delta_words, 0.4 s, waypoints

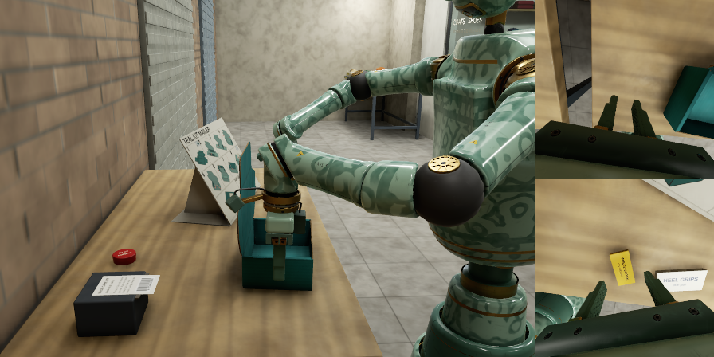R 64 454 1397, 2 100 0, -43 0 90, 66. L 21 399 784, -2 100 0, 6 1 100, 26. Base. Camera 525, 0 27 96, 100 0 0

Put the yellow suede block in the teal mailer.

R left 2 down 52 near 2 tipaway 0 L right 0
